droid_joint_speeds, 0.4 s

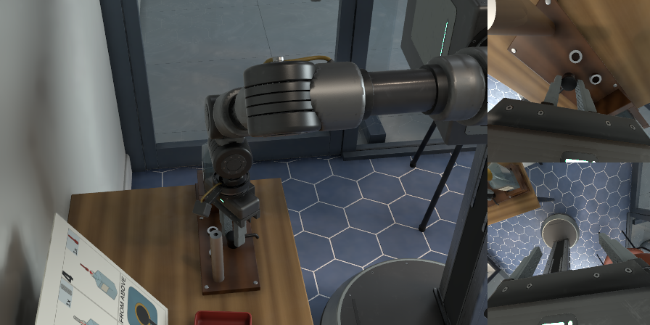R joints 135 36 -87 139 -79 46 -161, 328 -205 393, 0 0 -100, 0 -100 0, 110. L joints 99 15 -131 98 -51 4 -152, 512 166 40, 0 0 -100, 60 -80 0, 28. Torso joints 705. Base. Camera 513 1070 964, -2 -77 -63, -100 4 -2

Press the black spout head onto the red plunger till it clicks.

[0.00, 0.00, 0.00, 0.00, 0.00, 0.00, 0.00, 0.00, 0.28, 0.01, 0.13, 0.16, -0.15, 0.20, 0.09, 0.82, 0.000, 0.000, 0.000, 0.000]
